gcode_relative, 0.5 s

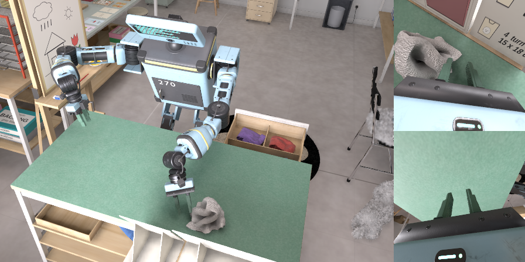R 474 -331 941, 0 27 -96, -100 2 1, 32. L 774 261 859, 43 36 -82, 35 -91 -22, 33. Base. Camera 1673 530 2019, -76 -20 -63, -28 96 4

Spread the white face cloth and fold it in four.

T2 G91 G1 X12.5 Y9.7 Z-25.5 A0.9 B-3.4 C0.0 S33.4
